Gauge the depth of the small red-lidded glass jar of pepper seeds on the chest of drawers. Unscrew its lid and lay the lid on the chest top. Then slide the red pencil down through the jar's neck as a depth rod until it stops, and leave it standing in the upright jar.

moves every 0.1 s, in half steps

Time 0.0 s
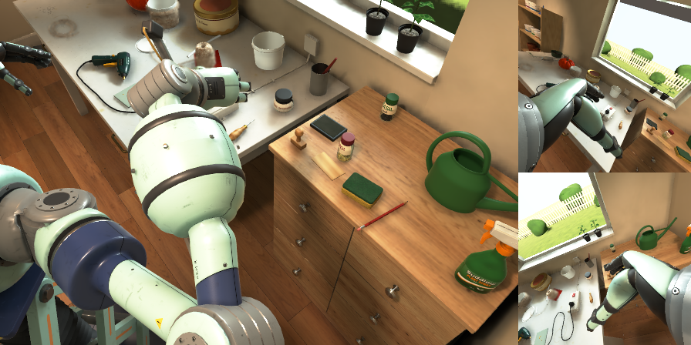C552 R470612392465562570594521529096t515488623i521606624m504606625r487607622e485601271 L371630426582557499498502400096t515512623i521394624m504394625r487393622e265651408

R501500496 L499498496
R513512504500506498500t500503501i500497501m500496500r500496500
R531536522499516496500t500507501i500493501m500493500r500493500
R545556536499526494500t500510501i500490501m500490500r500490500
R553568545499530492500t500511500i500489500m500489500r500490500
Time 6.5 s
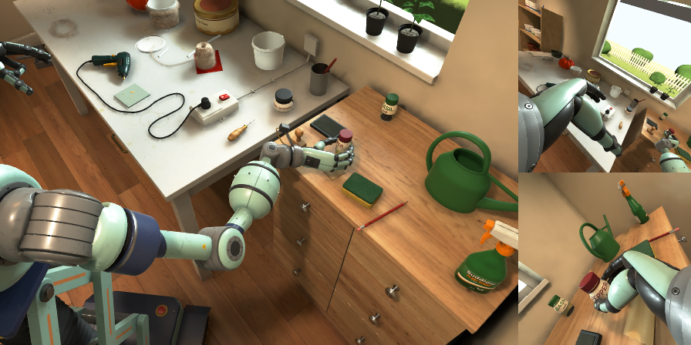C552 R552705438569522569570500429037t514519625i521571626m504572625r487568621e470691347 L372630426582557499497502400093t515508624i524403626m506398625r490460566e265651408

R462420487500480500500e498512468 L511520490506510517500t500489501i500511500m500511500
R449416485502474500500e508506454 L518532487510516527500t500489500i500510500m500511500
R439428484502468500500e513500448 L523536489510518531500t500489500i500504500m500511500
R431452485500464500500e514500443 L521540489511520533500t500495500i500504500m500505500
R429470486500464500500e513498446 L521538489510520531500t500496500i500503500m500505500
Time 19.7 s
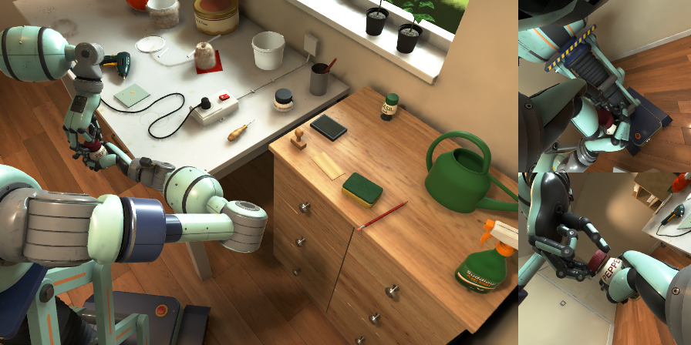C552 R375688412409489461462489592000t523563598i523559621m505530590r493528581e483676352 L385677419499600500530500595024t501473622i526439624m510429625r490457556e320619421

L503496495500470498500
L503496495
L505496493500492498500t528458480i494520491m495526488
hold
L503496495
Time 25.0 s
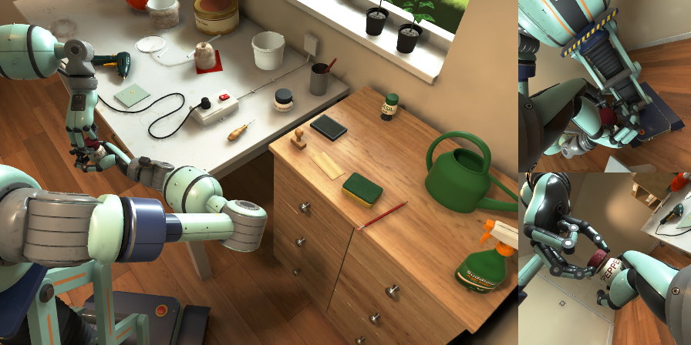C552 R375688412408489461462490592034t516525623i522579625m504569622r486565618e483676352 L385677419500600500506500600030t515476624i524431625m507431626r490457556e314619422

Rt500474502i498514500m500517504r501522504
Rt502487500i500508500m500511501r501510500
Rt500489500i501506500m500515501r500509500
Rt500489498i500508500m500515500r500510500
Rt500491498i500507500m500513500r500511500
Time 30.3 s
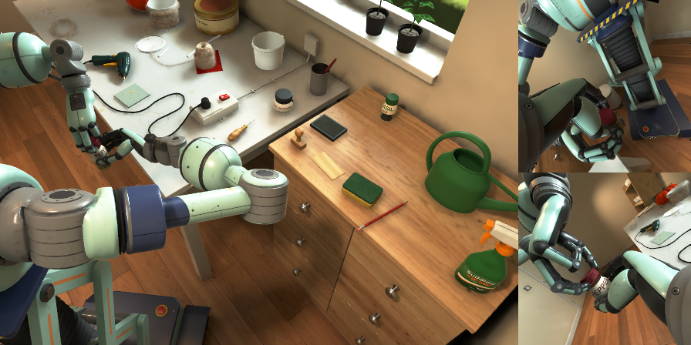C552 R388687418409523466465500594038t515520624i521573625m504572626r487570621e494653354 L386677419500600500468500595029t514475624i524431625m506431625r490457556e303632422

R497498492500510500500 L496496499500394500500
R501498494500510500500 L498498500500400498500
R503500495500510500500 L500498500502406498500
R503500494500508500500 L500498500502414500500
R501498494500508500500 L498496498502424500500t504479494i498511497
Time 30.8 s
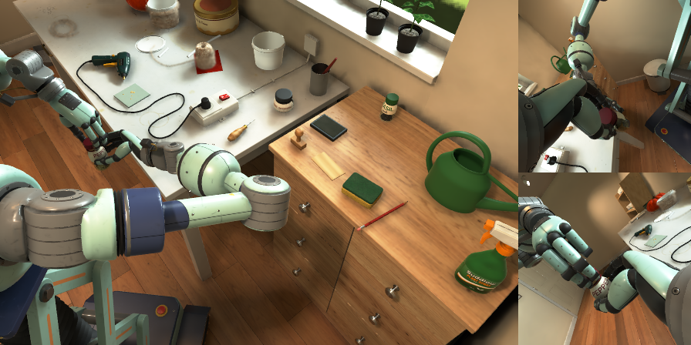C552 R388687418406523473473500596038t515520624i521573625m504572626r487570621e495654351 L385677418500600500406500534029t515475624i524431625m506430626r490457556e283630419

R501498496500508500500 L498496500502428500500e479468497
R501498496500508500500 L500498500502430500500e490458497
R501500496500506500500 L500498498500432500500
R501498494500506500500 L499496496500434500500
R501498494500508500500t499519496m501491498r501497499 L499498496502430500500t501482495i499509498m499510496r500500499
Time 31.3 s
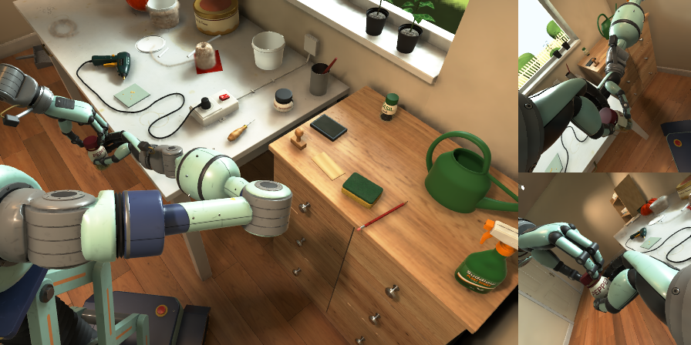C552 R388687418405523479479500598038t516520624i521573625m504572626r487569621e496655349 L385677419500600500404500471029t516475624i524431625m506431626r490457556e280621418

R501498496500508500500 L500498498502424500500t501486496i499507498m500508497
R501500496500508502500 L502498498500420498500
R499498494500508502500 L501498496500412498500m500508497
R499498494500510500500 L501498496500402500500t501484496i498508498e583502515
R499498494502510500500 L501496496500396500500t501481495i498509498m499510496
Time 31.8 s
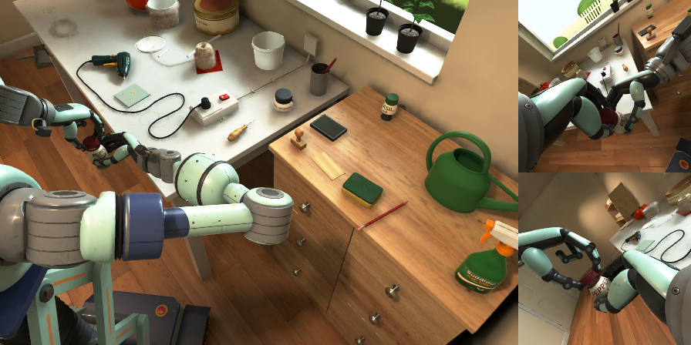C552 R388687418404523487487500599038t515520624i521573625m504572626r488570621e496657345 L385677419500600499453500412030t515476624i524431625m506431626r490457555e295622422

R499500492502510502500 L501496496500392500500t502478495i498510498m499511496e602500504
R499506492500512502500 L501502496500390500500t503478494e604466494
R499504494498512500500 L502498498500390502500e597428485
R499500494500510500500 L499498496500392502500i499510497e587424476
R499500494502510500500 L497496496500392500500e570464480
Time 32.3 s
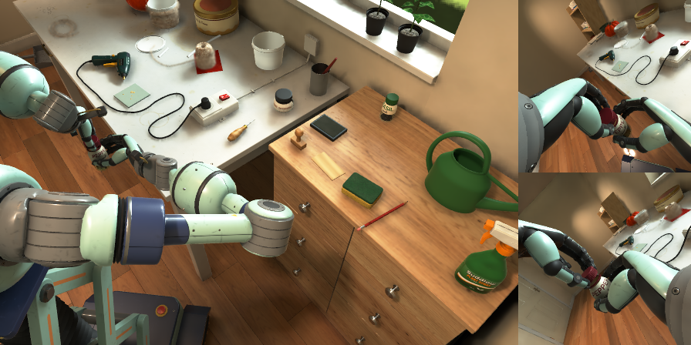C552 R388687418403523496496500600038t515519624i521573625m505572626r488570621e496661341 L386677419500600500549500413029t515476624i523431625m505432626r490457555e323610419

R499504492500508500500 L497498496500414500500
R499504496500506500500 L498498498500448500500
L498500498500468500500
R499500496500502502500 L499498496500474500500t502479494m501510496
R499500494500504502500 L499498494498474500500t501485496i499507498m501507497e506506499
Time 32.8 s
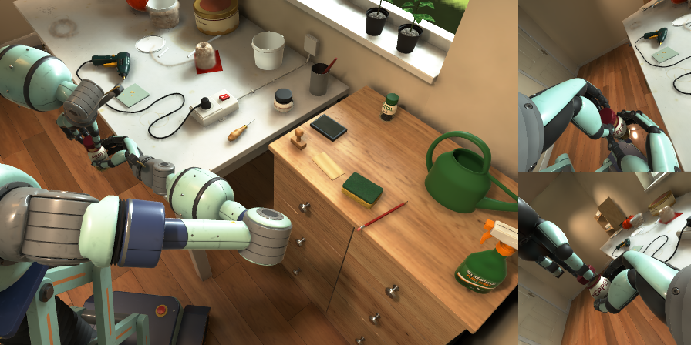C552 R388688418403522501501500600038t515519624i521573625m505572626r488569621e495664338 L385676419500600501586500449029t515476624i524432625m505432625r490457555e330612418

L499500494498474500500e511480492
R499500496500502500500 L501500494500476500500t501485497e520446481
R502500498500502500500 L501498494500476500500e537402459
L500496498500480498500t501484496e536406455
R501498496502502500500 Lt502481495i498509498m500509497
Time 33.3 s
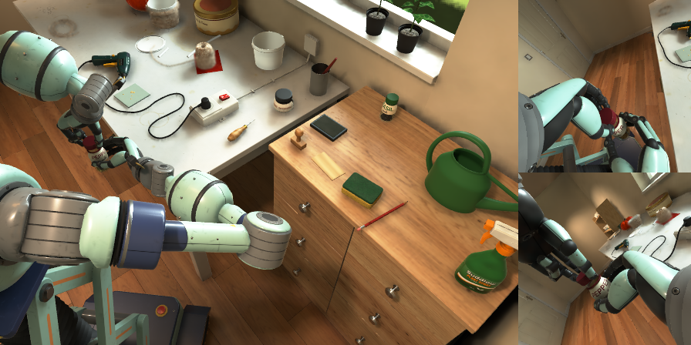C552 R388689418402522503503500600038t515519624i521572625m505571626r488569621e494665337 L385676419500600500595500470030t515476624i524432625m506432625r490457555e337593410

L500498498500498500500t502480495
Rt501521495i499489498r500498500
hold
hold
hold
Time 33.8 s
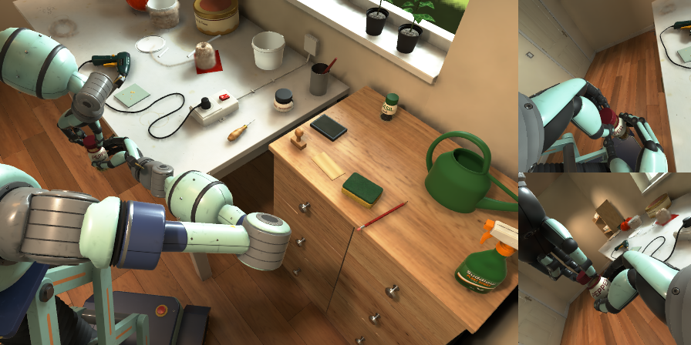C552 R388689418403522504504500600038t515519624i521572625m505571626r488570621e494666337 L385676419500600500596500471029t515476624i524431625m506432625r490457555e338592409

hold
L497492496
R499500496 L497484496e493514509
L500476498e488520514
L499468496e484522516
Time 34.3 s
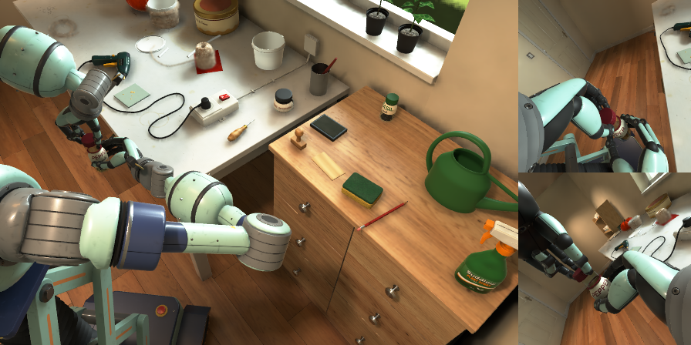C552 R388689418403522504504500600038t515519624i521572625m505571626r488570621e494666337 L385674419500600500595500470029t515476624i524431625m506431625r490457555e336593410

L499448496500498498500e481506511
R506498497500502500500 L502432498499498494500e480484501
R536498499500512500500 L508436503496498482500e468480502
R569498501502524498500 L515454504494498471500e457490510
R589498500502532498500 L515474506493498467500e455494510
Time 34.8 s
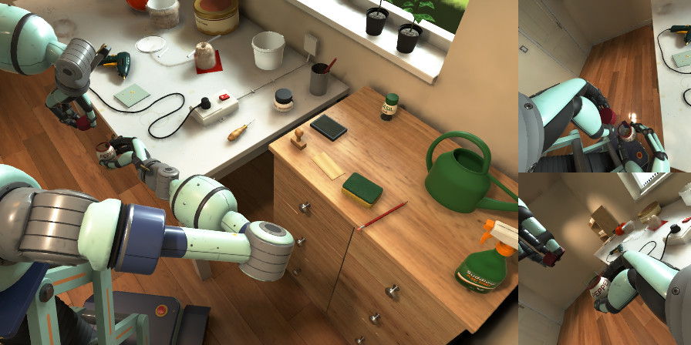C552 R395688419404523513513499599038t515519624i521572625m505571626r488570621e495666330 L388659420513599498595487472029t515476624i524431625m506431625r490457555e328588411

R593496501502536500500 L515488508493498467500e461494507
R597496503502538500500t502521495m500492497r500497499 L515494508491498467500e460506514
R602496504502538500500 L517494508491496467500
R602496504502538500500 L518496510493496467500
R602496504502540500500e477526449 L517496508493498465500
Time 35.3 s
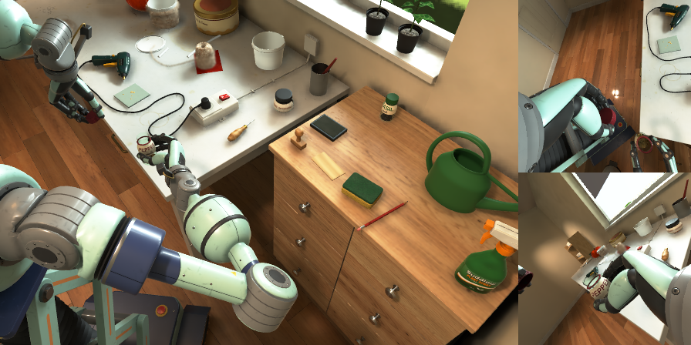C552 R422687422413524544545497589038t516519624i521572625m504571625r487569621e494666308 L393657423543590492587457477029t515476624i524431625m506431625r490457555e316588413

R602496504502540500500 L517494508491498465500
R600496504504540497500 L517494508491496465500
R600494506504540497500 L517496508493496465500
R600496506502540500500 L517498508493496465500
R600496506502538500500e486522504 L517498508491498467500
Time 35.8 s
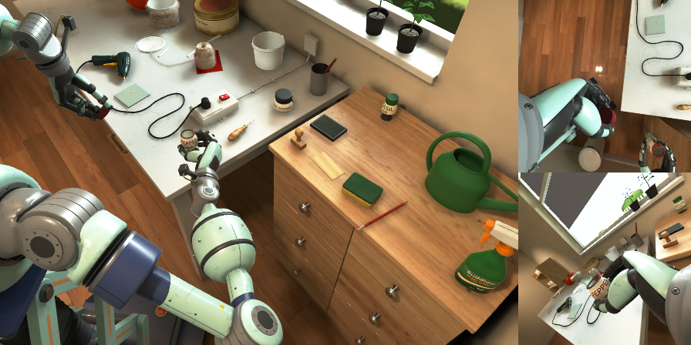C552 R449686426435525572573495568038t516519624i521572625m504571625r487569621e487672295 L400656425570570488569429483029t515476624i524431625m506431625r490457555e303595417

R598494507504538499500e489522512 L517496508491498467500
R598494507504538499500e488526518 L519496507493496465500
R598494507502538498500 L519498505493496465500
R596496507502538498500 L519498505493498465500
R594496509502540500500e490534542 L519498505493498465500e477554509
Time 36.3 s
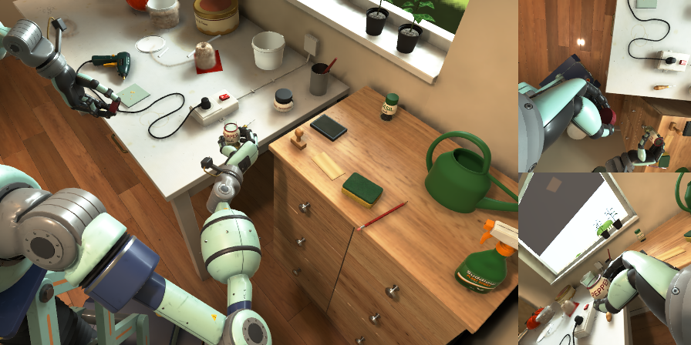C552 R477685430465524591592492538038t516519624i521572625m504571625r487569621e482678294 L406654428589543486542410490029t515476624i524431625m506431625r490457555e294607419

R594496509502540500500e493530549 L519498507491496465500
R596496509502538498500e493530553 L521498507491496467500
R596498509502538498500e490532560 L521500507493498467500
R596498509502538498500e489534568 L519500505493498467500
R594496509504538497500t500521495r500499500e490532574 L512498502495498478500
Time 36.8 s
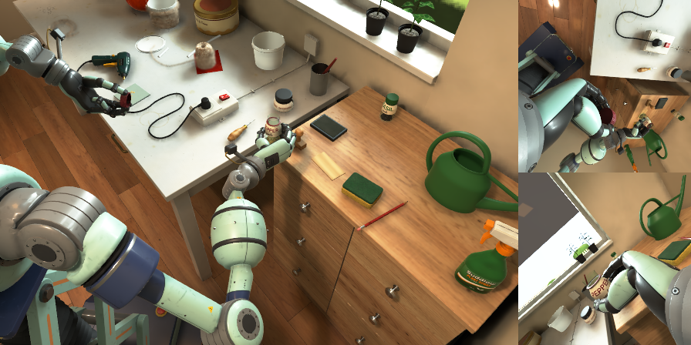C552 R505685434499522597599490503038t516519624i521572625m504571625r487569621e479685303 L412653431598512487512401498029t515476624i524431625m506431625r490457555e288619420

R594498509502538498500e491528580 L504498499499498492500
R594498511502538498500e490524586
R594500511502538500500e487520595
R594506511502538500500e485518599
R594514511502538498500e484512605
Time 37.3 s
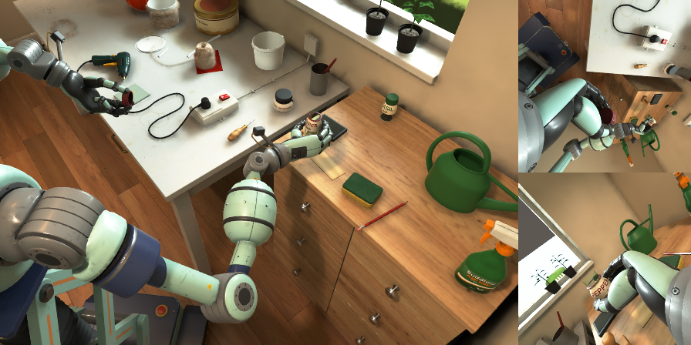C552 R533685438533520592594489468038t515519624i521572625m504571625r487569621e476691321 L413653431599509488509400499029t515476624i524431625m506431625r490457555e287621420

R590532512502536498500e481508608
R583548513502532498500e479500610
R564558509502526498500e480496600
R545554506500520500500
R522534499500510500500 L499498494
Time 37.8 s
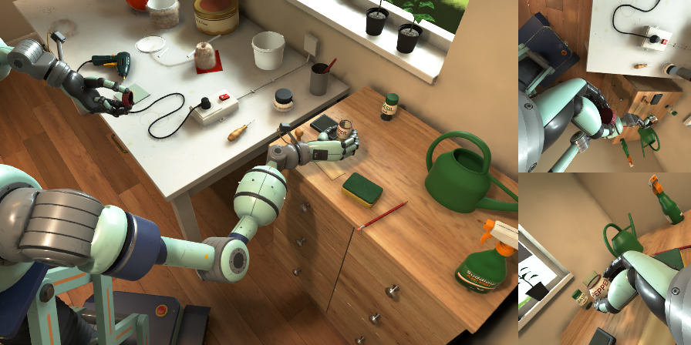C552 R554698442558518580582488444038t515519624i521572625m504571625r487569621e471691342 L413653431599509488509400499029t515476624i524431625m506431625r490457555e287621420

R505510495
hold
hold
R497498496
hold
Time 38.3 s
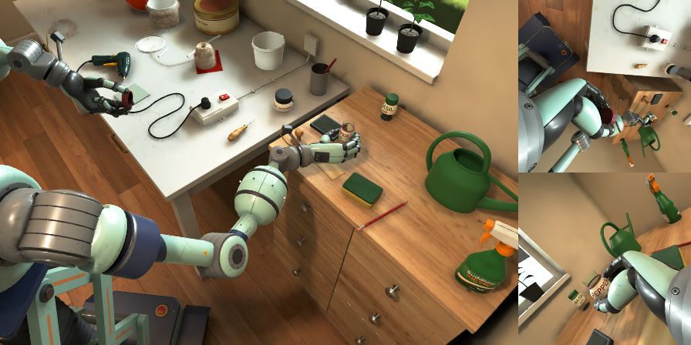C552 R555699442558518579581488443038t515519624i521572625m504571625r487569621e471691343 L412653431599509488509400499029t515476624i524431625m506431625r490457555e287621420

hold
R499520496
R498540498
R498542498
R498530498500502500500
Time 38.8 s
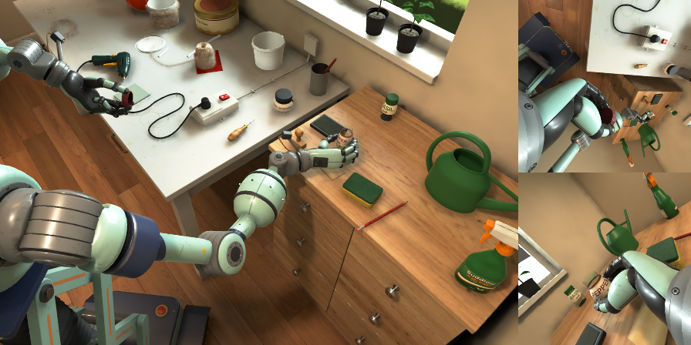C552 R555706442558518579581488443038t515519624i521572625m504571625r487569621e470692345 L412653431599509488509400499029t515476624i524431625m506431625r490457555e287621420

R497522496e478500541
R497516496e472504542
Re481500535
R497500496
hold
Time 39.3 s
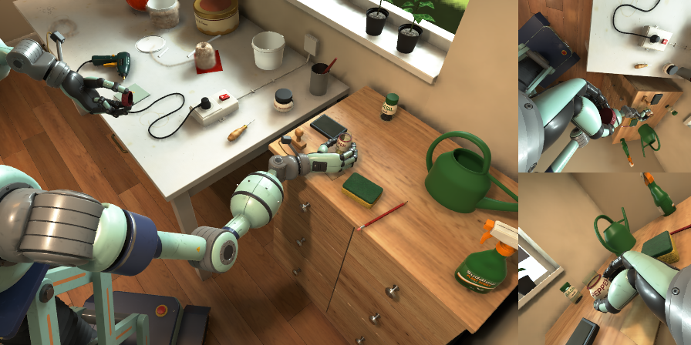C552 R555710442559518579581488442038t515519624i521572625m504571625r487569621e465694348 L412653431599509488509400499029t515476624i524431625m506431625r490457555e287621420

Rt499521495m500493498r501498500 Lt501480494i499510497m500508498
hold
R497500496
R497502496e490494530 Lt502484496i498509498m500508498
Re490494530 Lt502486497i498508498m500508498
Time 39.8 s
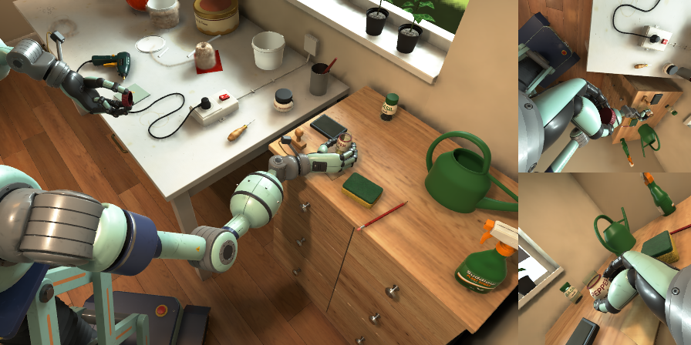C552 R555710442559518579581488442038t515519624i521572626m504571625r488569621e465694349 L412653431599509488509400499029t514475624i524431625m506431626r490457555e287621420

R497502496
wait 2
Rt499511498i500494499m500496499
Rt499500500i500499500m500499500r500499500
Rt500499500i500501500m500501500r500501500
hold
Rt499500500i500501500m500501500r500502500
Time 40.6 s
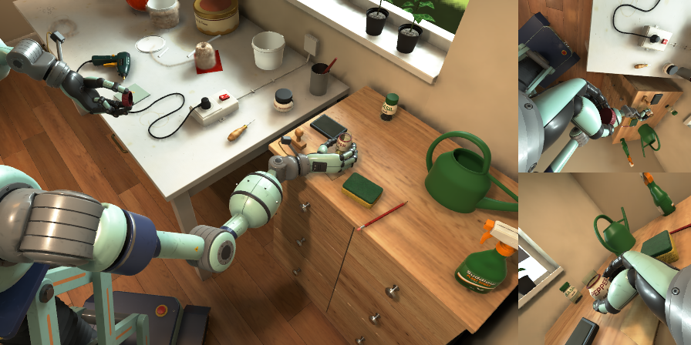C552 R555711442559518579581488442041t516517624i521574626m504573626r488570622e464694349 L412653431599509488509400499030t515476624i524431625m506431626r490457555e287621420

Rt500499500i500501500m500501500r500502500
Rt499495500i500505500m500505500r500505500
Rt499492500i500508500m500509500r500511500
Rt499491500i500510500m500511500r500514500
Rt500495500
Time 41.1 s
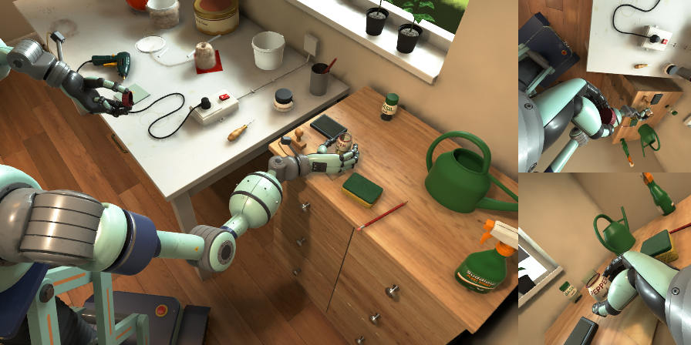C552 R555711443559518579581488442056t515510624i521582626m504581626r488581622e464694349 L412653431599509488509400499030t515476624i524431625m506431626r490457555e287621420

hold
hold
R490488487
R478470471500498500500
R461450463498492502500
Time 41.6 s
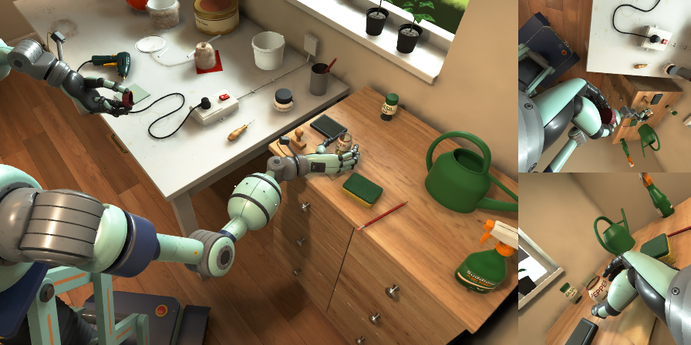C552 R553708440559518579581487443062t515508624i521586626m504585626r488586622e463697345 L413653431599509488509400499030t515476624i524431625m506431626r490457555e287621420

R447430467498484500500
R438418474496476499500e506506439
R437414483496470499500e524492438
R434420487496466501500e534482443
R430432490494464501500e541476446
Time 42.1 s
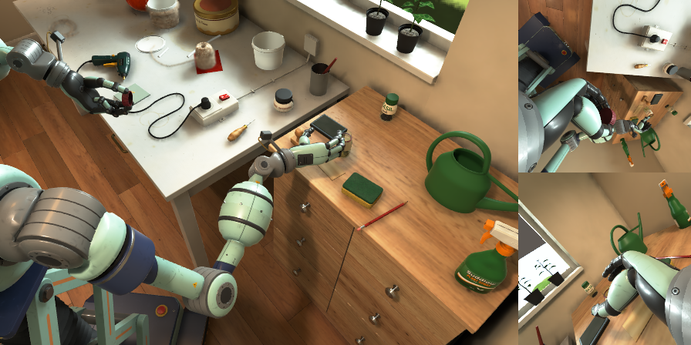C552 R535688435539522589592486463062t515508624i521586626m504585626r488586622e466698323 L412653431599509488509400499030t515476624i524431625m506431626r490457555e287621420

R426444490494462499500e543470450
R426456492494462499500e544464455
R428466492494462499500e543458462 Lt503485496
R428470494494462501500e544454468
R428476494494464501500e545452474
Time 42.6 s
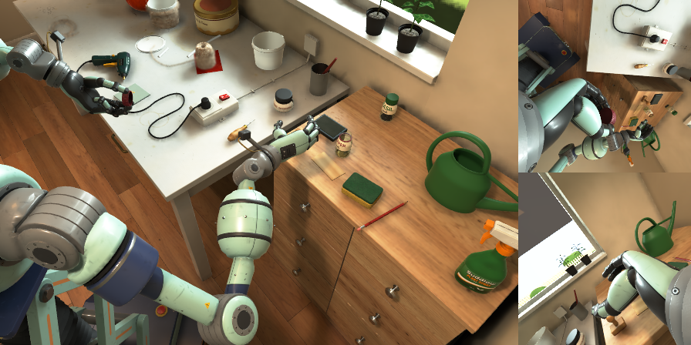C552 R514677433506528596599485498062t515508624i521586626m504585626r488586622e478687306 L412653431599509488509400499030t516476624i524431625m506431626r490457555e287621420

R428478494494464501500e544448480
R428478494494462501500e544444486
R429478496494462499500e548438493
R427480496494462499500e548436499
R427476496494462501500e547432508
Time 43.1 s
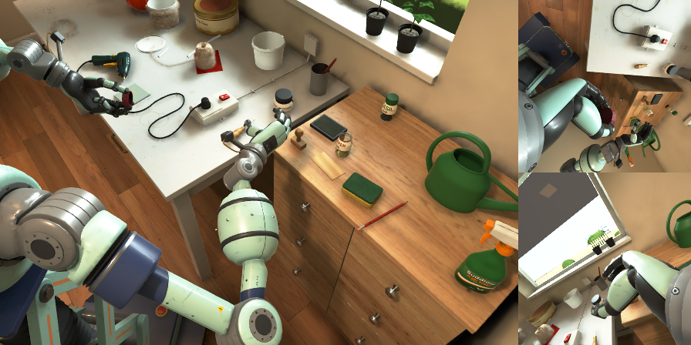C552 R493672433474534590593485533062t515508624i521586626m504585626r488586622e488672297 L412653431599509488509400499030t516476624i524431625m506431626r490457555e287621420

R426478494494462501500e546428514 Lt500485496
R428478494494462501500
R426476494494462501500
R426476494494464501500
R426476494494464499500
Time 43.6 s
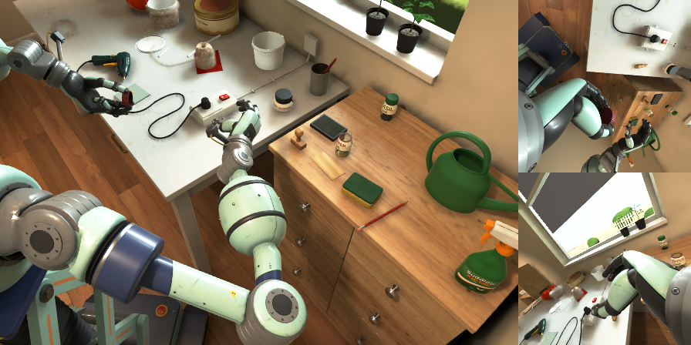C552 R471667431444539574576488564062t515508624i521586626m504585626r488586622e498653297 L412653431599509488509400499030t515476624i524431625m506431626r490457555e287621420

R429476496494462499500
R429476496494462501500
R429476496494464501500
R435476495494466501500
R447480495494472501500
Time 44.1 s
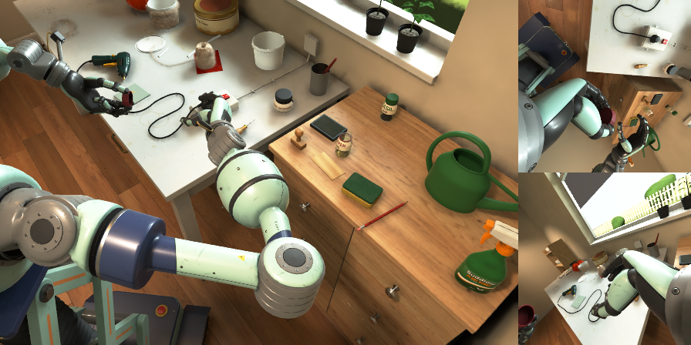C552 R451662430424543549551493586062t515508624i521586626m504585626r488586622e504635306 L412653431599509488509400499030t515476624i524431625m506431626r490457555e287621420

R453484498494476501500
R454484500496476499500
R454486500496476499500
R455486498496478501500
R451486497496478501500
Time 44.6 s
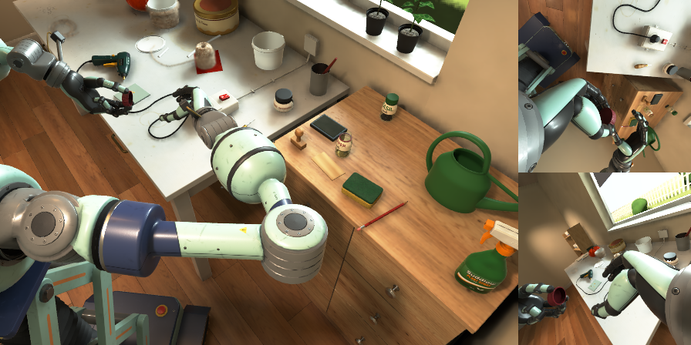C552 R438659430415545529530497595062t515508624i521586626m504585626r488586622e506628316 L412653431599509488509400499030t515476624i524431625m506431626r490457555e287621420

R445484496496476501500e502458572 Le508514501
R443484496496474501500e498456575
R455484496498480500500e497462565
R477492495498490500500
hold
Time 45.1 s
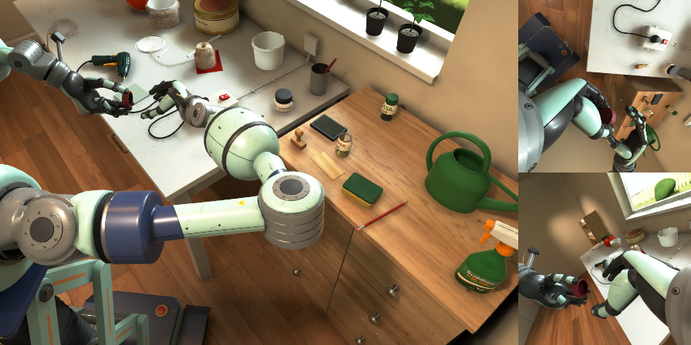C552 R427656430411545511513500599062t515508624i521586626m504585626r488586622e506622326 L412653431599509488509400499030t515476624i524431625m506431626r490457555e287621420

R497494490
hold
hold
Ri500501500m500499499
Rt500495500i499506500m500488496r500493499
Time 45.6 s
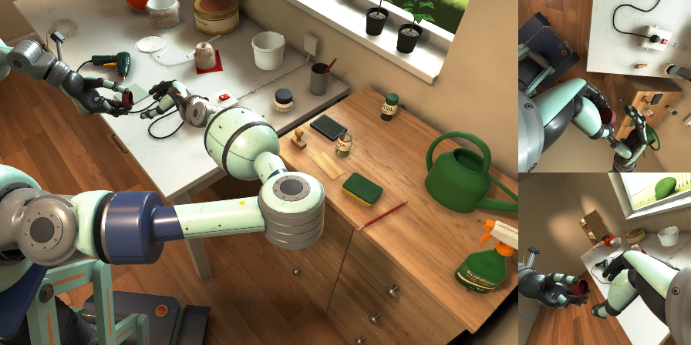C552 R427656429411545511512500599062t515508624i521586626m504585626r488586622e506622326 L412653431599509488509400499030t515476624i524431625m506431626r490457555e287621420

Rt500488500i497513500m501469481r500473489
Rt500483499i495517498m502463462r501456466
Rt500484499i495514498m502472458r502463450
Rr502482457
hold
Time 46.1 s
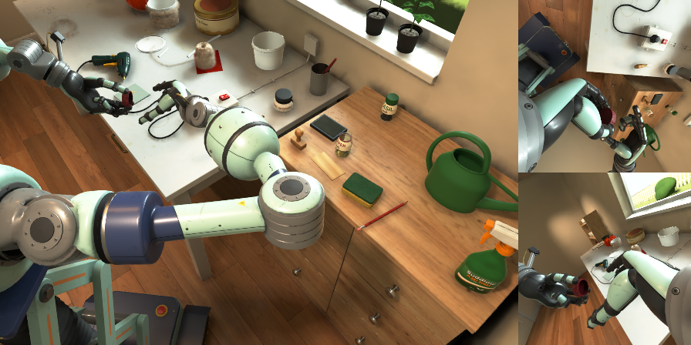C552 R427656429411545511512500599070t515490623i516605624m506544581r490540574e506622325 L412653431599509488509400499030t515476624i524431625m506431626r490457555e287621420

Rm500499494r501500492
Rm500500495r500500498
hold
hold
hold
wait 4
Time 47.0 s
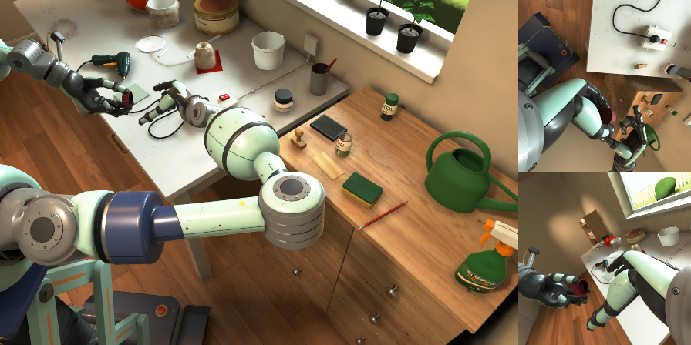C552 R427656429411545511512500599072t515488623i515606624m506544574r490540566e506622325 L412653431599509488509400499030t515476624i524431625m506431626r490457555e287621420

hold
hold
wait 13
Lt500486497m500508497
hold
hold
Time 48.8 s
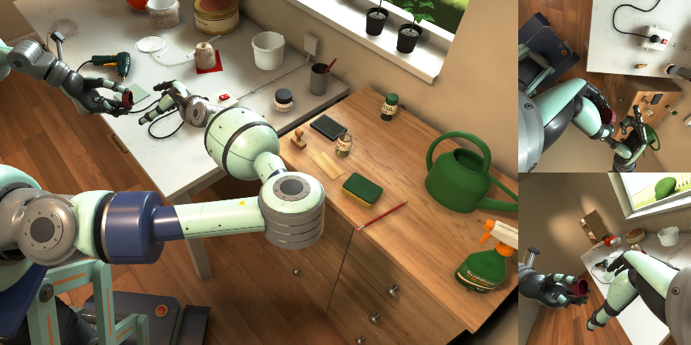C552 R427656429411545511512500599072t515488623i515606624m506544574r490540566e506622325 L412653431599509488509400499030t514476624i523432625m506432626r490457555e287621420

hold
hold
hold
hold
hold
Lt502485496
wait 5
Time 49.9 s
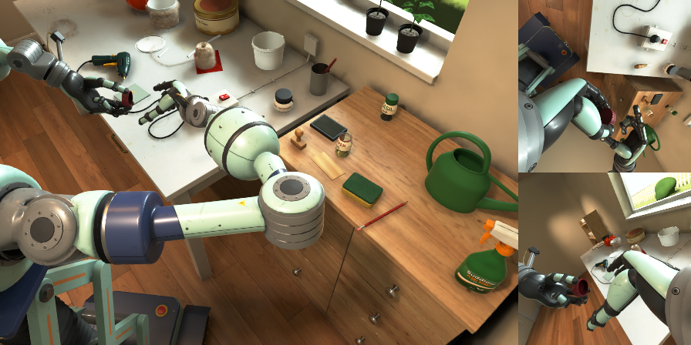C552 R427656429411545511512500599072t515488623i515606624m506544574r490540566e506622325 L412653431599509488509400499030t515476624i523432625m506432626r490457555e287621420

hold
hold
hold
hold
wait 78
Lt502485497m500508497
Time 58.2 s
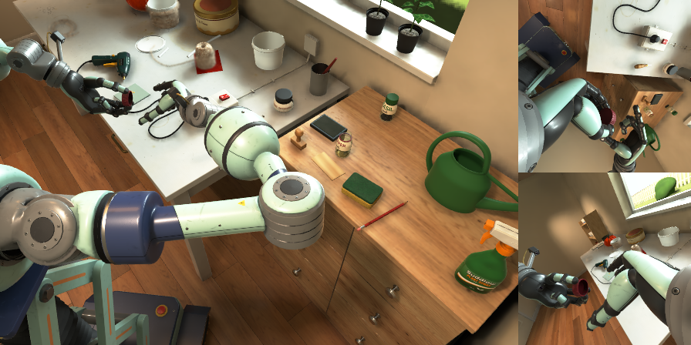C552 R427656429411545511512500599072t515488623i515606624m506544574r490540566e506622325 L412653431599509488509400499030t515476624i523432625m506432626r490457555e287621420

hold
hold
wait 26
Lt500485496
hold
hold
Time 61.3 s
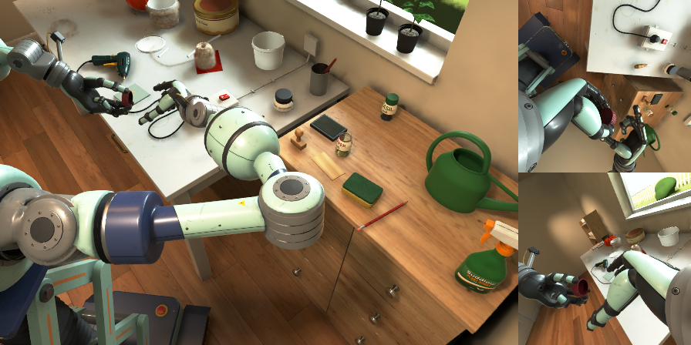C552 R427656429411545511512500599072t515488623i515606624m506544574r490540566e506622325 L412653431599509488509400499030t515476624i523432625m506432625r490457555e287621420

hold
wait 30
Lt502485497
hold
hold
hold
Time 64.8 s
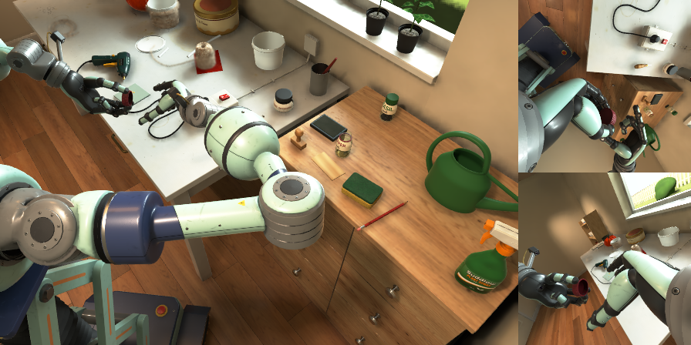C552 R427656429411545511512500599072t515488623i515606624m506544574r490540566e506622325 L412653431599509488509400499030t515476624i523432625m506432625r490457555e287621420

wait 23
Lt500485496
hold
hold
hold
hold
hold
hold
hold
hold
hold
hold
hold
hold
hold
hold
hold
hold
Lt502485497
hold
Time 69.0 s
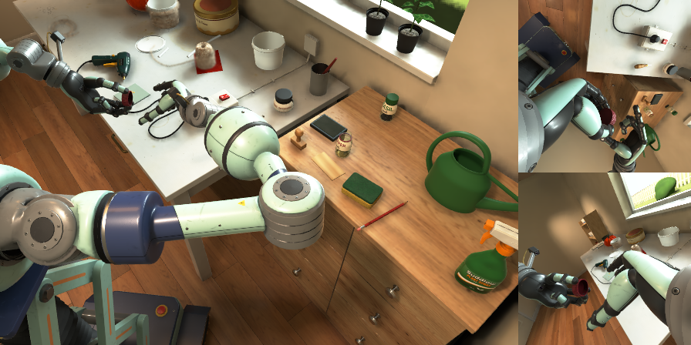C552 R427656429411545511512500599072t515488623i515606624m506544574r490540566e506622325 L412653431599509488509400499030t515476624i523432625m506432625r490457555e287621420

hold
hold
hold
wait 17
R467494496t500508502i500492502
R439492500t500511502i500490502
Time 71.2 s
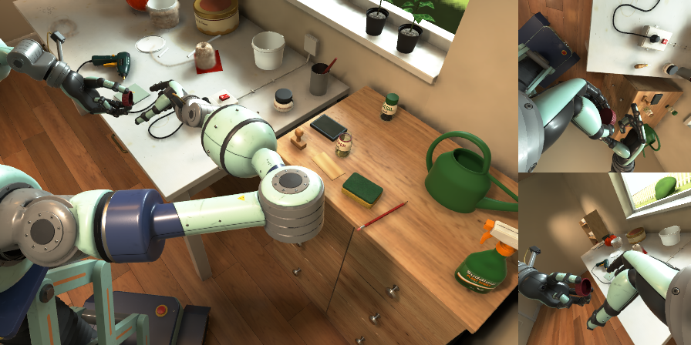C552 R423656430411544511512500599066t515491624i515602625m506544574r490540566e506620327 L413653431599509488509400499030t515476624i523432625m506432625r490457555e287621420

R436490501i500491501
R444492502500500498500i500494500
R458494500t500503500i500496500e471434571
R471498496t500503500i500495499e479468553
R487498494t500503500i500495497e485486538
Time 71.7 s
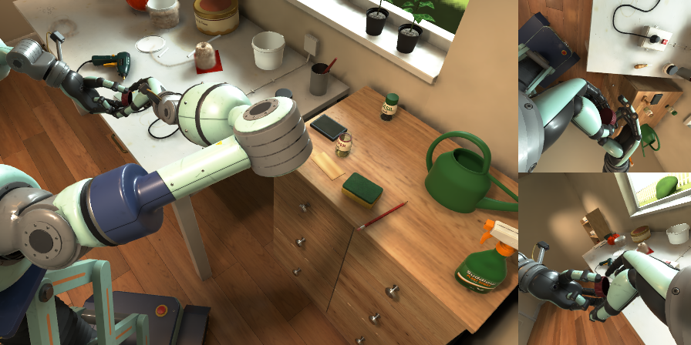C552 R412655431412545511512500599052t515501625i515591625m506544574r490540566e499599342 L412653431599509488509400499030t515476624i523432625m506432625r490457555e287621420

Rt500503500i500495495e493500525
Rt500503498i500495492
R495498495t500503497i500496492
Rt500504495i500496493
Rt500505493i500496493
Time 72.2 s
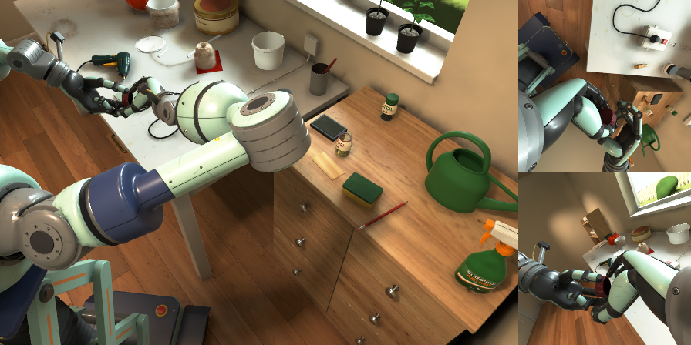C552 R412655431412545511512500599042t516506621i515583614m506544574r490540566e498597343 L412653431599509488509400499030t515476624i523432625m506432625r490457555e287621420

Rt499504493i500495492
Rt499505491i500495494
Rt500504492i501495497
Rt501505493i501496500
Rt501505495i500495500
